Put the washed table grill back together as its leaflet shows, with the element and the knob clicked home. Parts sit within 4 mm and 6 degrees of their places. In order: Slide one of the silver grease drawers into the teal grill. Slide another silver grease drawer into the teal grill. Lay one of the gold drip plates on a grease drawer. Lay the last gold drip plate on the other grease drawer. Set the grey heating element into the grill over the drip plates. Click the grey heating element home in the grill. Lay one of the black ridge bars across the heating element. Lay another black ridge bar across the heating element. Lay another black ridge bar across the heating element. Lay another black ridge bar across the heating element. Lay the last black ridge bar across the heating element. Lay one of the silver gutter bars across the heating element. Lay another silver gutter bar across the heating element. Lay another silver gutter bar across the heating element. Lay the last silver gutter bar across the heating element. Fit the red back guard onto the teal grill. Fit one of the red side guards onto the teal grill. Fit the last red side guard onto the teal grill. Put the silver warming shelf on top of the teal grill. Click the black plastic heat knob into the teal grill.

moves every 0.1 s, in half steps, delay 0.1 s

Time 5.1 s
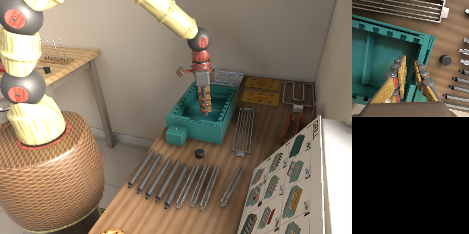C533 R527638472508600498487499401018e440507455

R548496609502516494500
R548496609501516496500
R549494607501514496500
R549494607501512496500
R549494607501512496500
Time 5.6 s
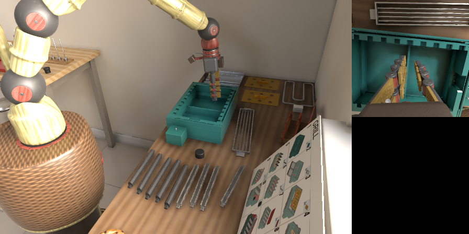C533 R540638500511599496474499403018e448517470

R549496607501512498500
R549496607501510498500
R548494606503508497500
R548494603501506496500
R540494587
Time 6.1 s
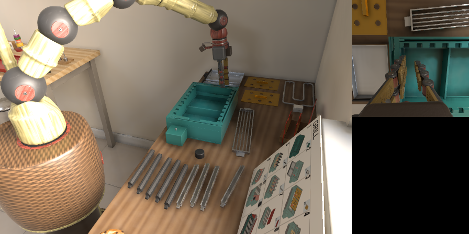C533 R552637528512599495465499406018e457535485

R529496565
R516496534
R505494509
hold
hold
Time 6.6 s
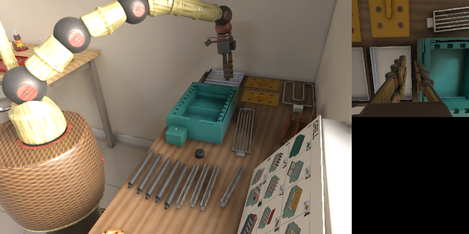C533 R558637540513599495464499407018e461544491

hold
hold
hold
R497494495
hold
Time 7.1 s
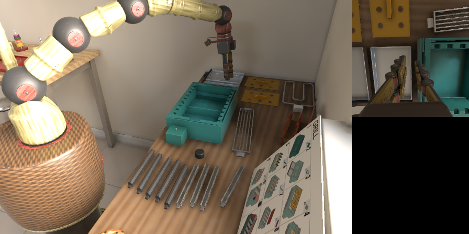C533 R558637540513599495464500407018e461543491

hold
hold
hold
hold
B500503500
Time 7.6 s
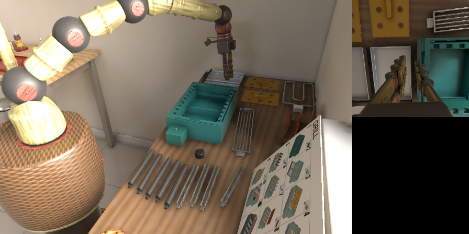C533 R558637540513599495464500407018e460543490

B501513500
R497496497500502500500 B501528500
B502542500
B502553499
B503561499
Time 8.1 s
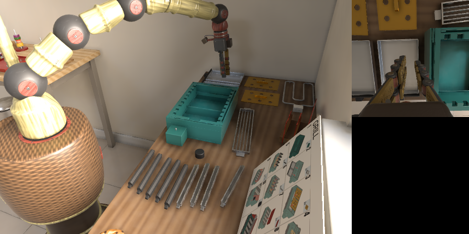C533 R553637554513599495464500407018e456544505

B503565499
B503565500
B503560500
B503551500
B502540500
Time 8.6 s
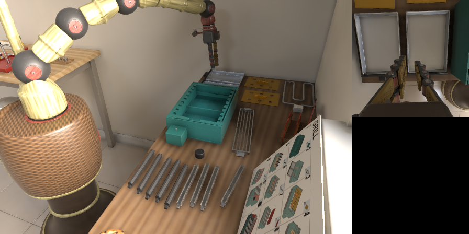C533 R544637584513599494463499407018e446543534

B501526500
hold
hold
hold
hold
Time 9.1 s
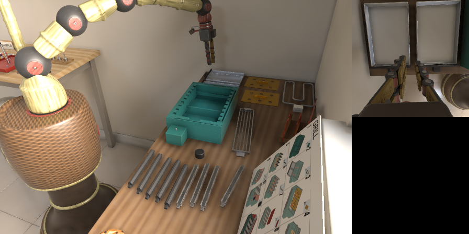C533 R542636588513599495463500407018e444543539

hold
hold
hold
hold
hold
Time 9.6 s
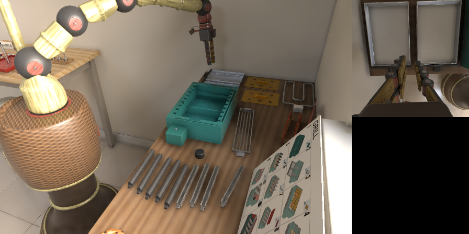C533 R542637589513599495463500407018e444543540

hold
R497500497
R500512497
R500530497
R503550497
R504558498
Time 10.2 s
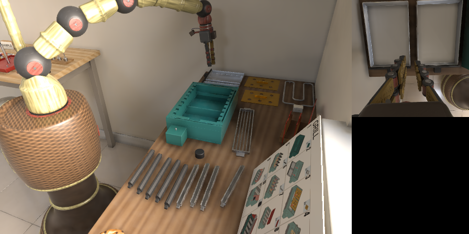C533 R542641589512599495463500407018e445547540

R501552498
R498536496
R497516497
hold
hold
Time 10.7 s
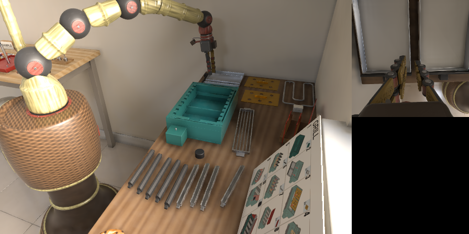C533 R543652589513599495463500407018e447551541

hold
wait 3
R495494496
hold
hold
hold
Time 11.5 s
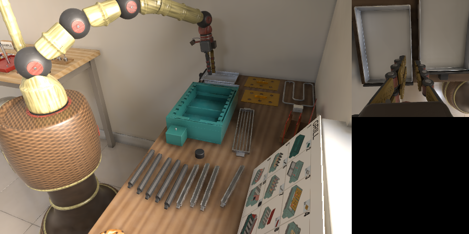C533 R542651589513599495463500407018e446551541

R484504500
R472514503501502498500
R468528505
R475536503
R487540500502500501500
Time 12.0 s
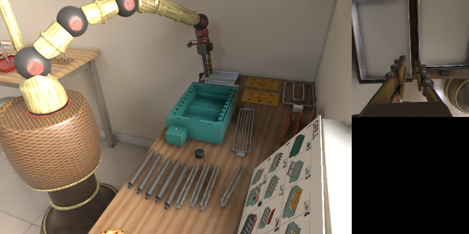C533 R537657590513599495463500407018e444549542

R496534499
R498528496
R497524497500500500482
R497516497
hold
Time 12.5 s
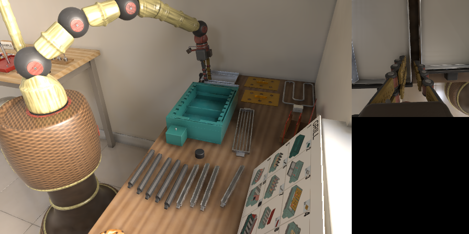C533 R537665590513599495463500407018e446553543

R500500497
hold
hold
hold
hold
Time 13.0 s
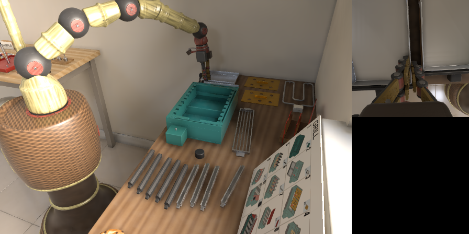C533 R537665590513599495463500407002e446553543

hold
hold
R489476501
R477456507
R444452521
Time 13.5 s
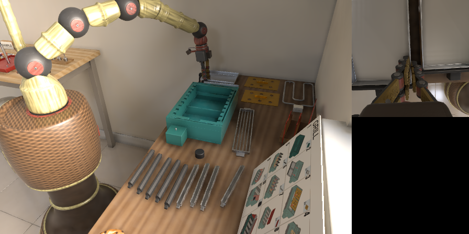C533 R535662591513599495463500407002e444550543

R412468532
R389488541
R388492543
R388496543
R389496538
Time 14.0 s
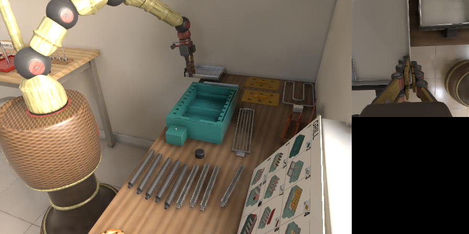C533 R510659601513599495463500407002e430535547

R390496518
R393494493
R405496451
R422496418
R437498394
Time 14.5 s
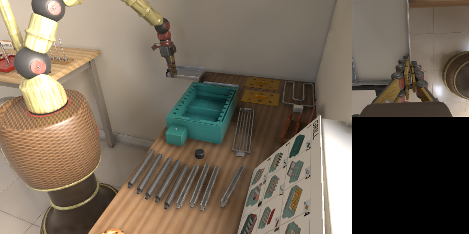C533 R485659596513599496463501407002e417522544

R449498389
R453500387
R454500388
R453498387
R453498387
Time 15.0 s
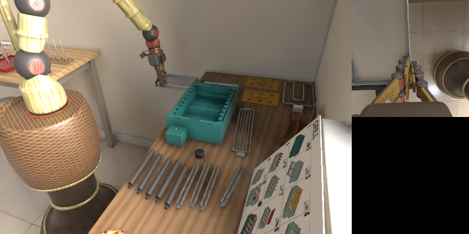C533 R473660568513599496463501407002e410511529

R453498387
R453500387
R453500387
R453500387
R454498388
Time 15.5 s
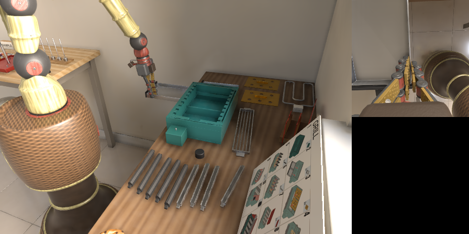C533 R461661540513599496463501407002e404503515

R454500388500502500500
R454500388
R453500387
R453498387498500499500
R456498389
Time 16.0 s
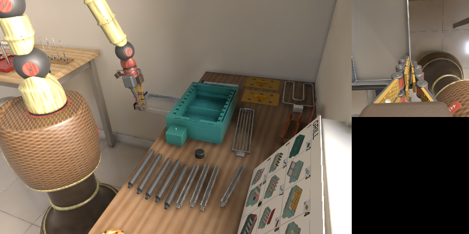C533 R450661512513599497462502407002e398498500

R470498401
R484500418
R503500446
R512498469
hold
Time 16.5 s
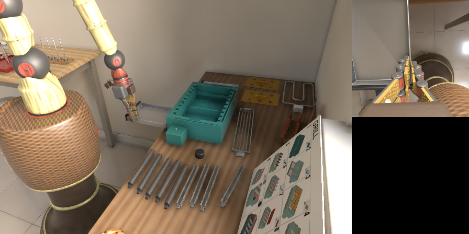C533 R446662494512599496462501407002e398497492

R505494497
hold
R500496500
hold
hold
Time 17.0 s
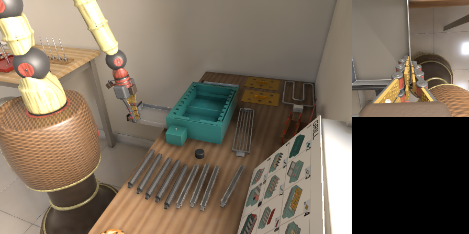C533 R447662494513599496462501407002e398497492

hold
R499498502
hold
hold
R500496500501500498500
hold
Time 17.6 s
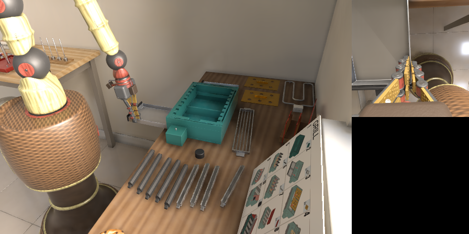C533 R447662494513599496462501407002e398497492

hold
R501494498
R506492499
R511492499
R514494496
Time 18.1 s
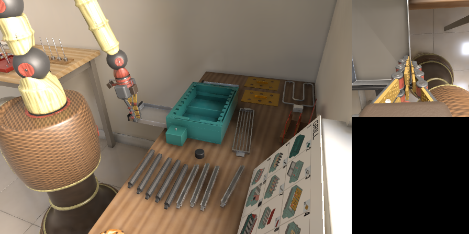C533 R449662494513599496462501407002e399497492

R516496493
R515496491
R509496495
hold
hold
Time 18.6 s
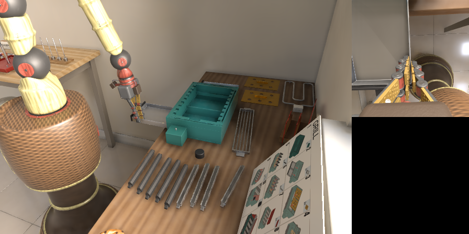C533 R452662493513599496462501407002e401497492

hold
R520496491
R544496481
R574496470
R587498463
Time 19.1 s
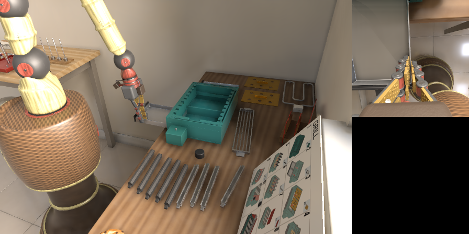C533 R460662490512599496462501407002e406499490

R594496460
R588496461
R571496470
R549496478498500499510
R523496491498500499508
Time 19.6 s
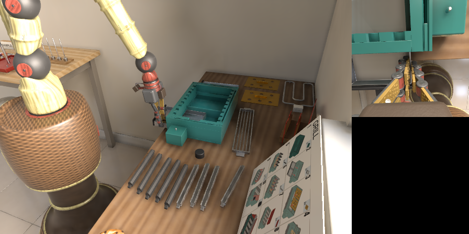C533 R480662482512599496462501407002e417504486

hold
hold
hold
hold
R498498499
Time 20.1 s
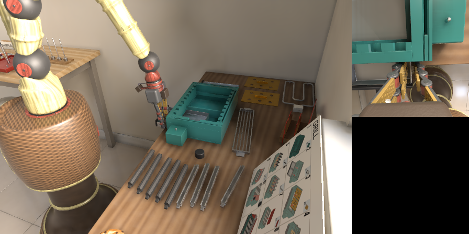C533 R481662481512599496462501408014e418504486

hold
hold
hold
R499476502
R495454503
R480448522
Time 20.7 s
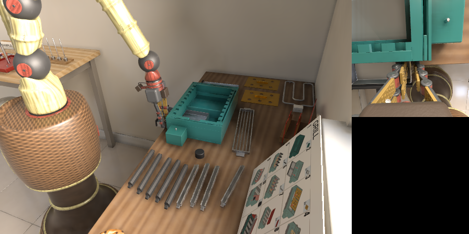C533 R481658482513599496462501408014e415501486

R456462544
R440480570500498500500
R432492581
R433508577e480492538
R445518564e495502532
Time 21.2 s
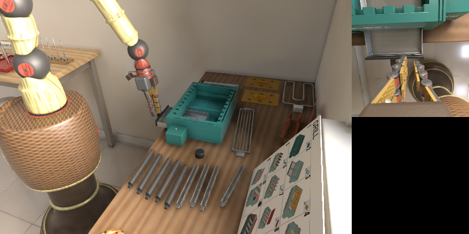C533 R467654497513599495463500407014e404496494

R473536537e521516525
R501544508e542528511
R531530487
R553510476500500500500
R563498474
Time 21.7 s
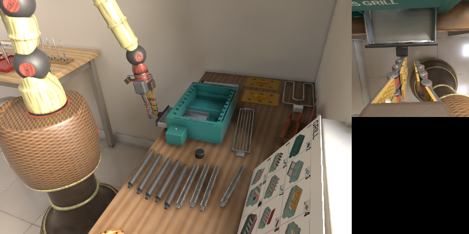C533 R470661500513599495463500407014e411500496

R560498474
R548498479
R534496484
R515496491
R505496497
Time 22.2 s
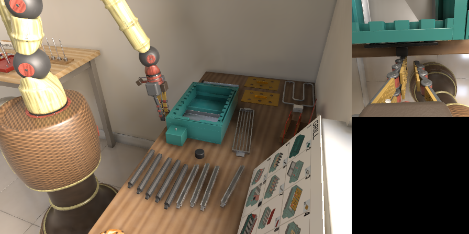C533 R480661496512599495463500407014e417503494

hold
hold
R501474498
R502448501501500498504
R508420509
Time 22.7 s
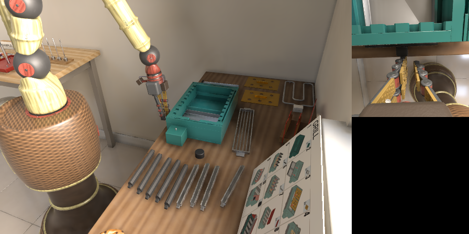C533 R480658496512599495463500407014e415501493

R518408522
R530416545
R545432568
R557454585
R562470592
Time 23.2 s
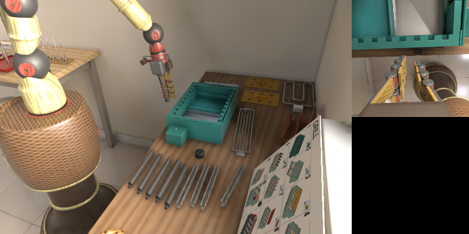C533 R490639508513599495463500407018e409496498

R562484595500500500500
R562490595
R562496595
R565498594
R564500593
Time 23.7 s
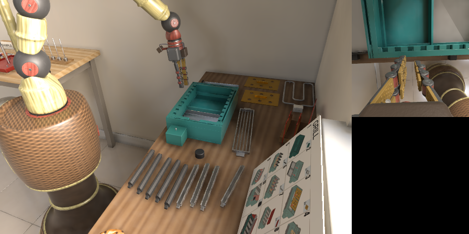C533 R506638533512599494463499407018e420503509

R564500593
R564500593
R564500593
R564500593
R564502593
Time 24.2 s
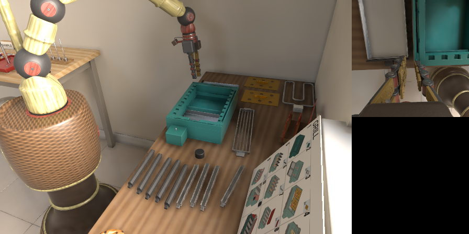C533 R522638557512599495463499407018e431516522

R565504591
R563512590
R558528584
R549546573
R532554546
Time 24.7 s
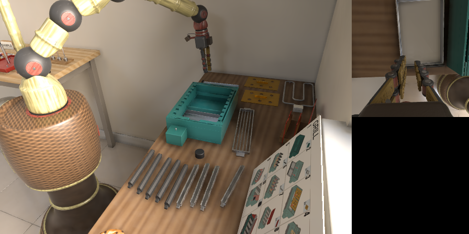C533 R539646581512599494463499407018e443537536

R516548521
R503526503
hold
hold
hold
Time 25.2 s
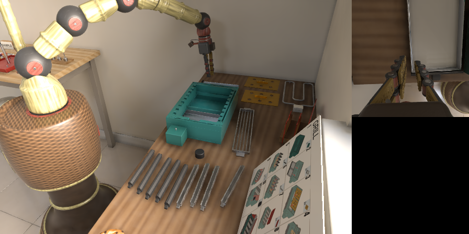C533 R540651583513599495463500407018e445543538

hold
hold
hold
R497494495
hold
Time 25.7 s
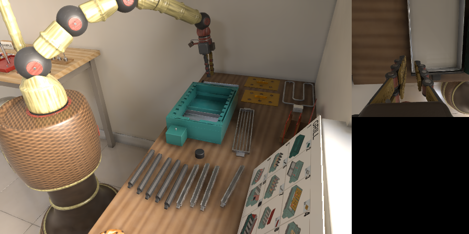C533 R540651583513599495463500407018e445543538

R498496496
hold
hold
hold
R498516496500498500500
R499536494500494500500
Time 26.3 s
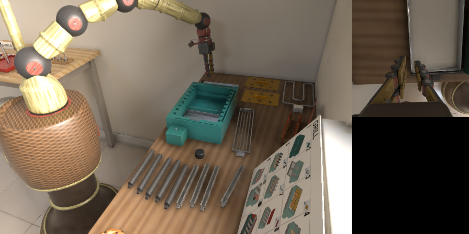C533 R540652583513599495463500407018e445543538

R501548493
R504540495
R504532495
R501530496500500500482
R501518496
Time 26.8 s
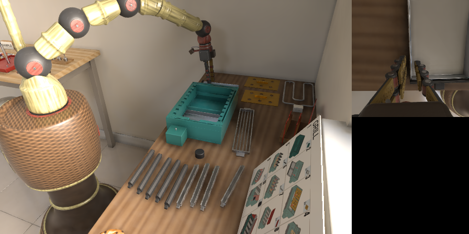C533 R541663582513599495465500406018e448550538

hold
R500498497
hold
hold
hold
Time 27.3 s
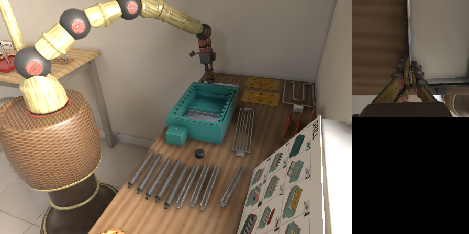C533 R541665582513599495465500406003e448551538

hold
hold
R492476501
R478458505
R446454518
